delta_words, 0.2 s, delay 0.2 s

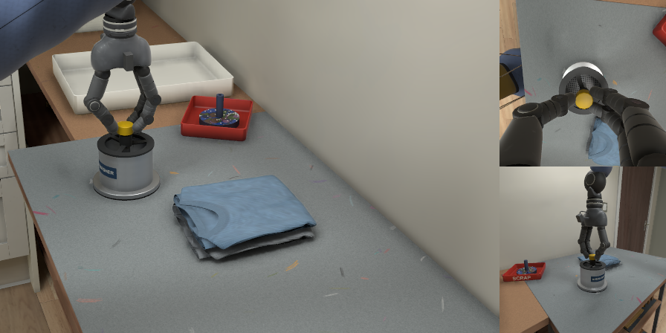R -211 640 1337, 0 100 0, 89 0 45, 22, tips 0 -23 176, 15 21 178, -15 22 178. Camera 776, 2 48 88, 100 -5 0

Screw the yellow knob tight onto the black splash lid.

R down 2 close 15t500508497i500493498m500493498
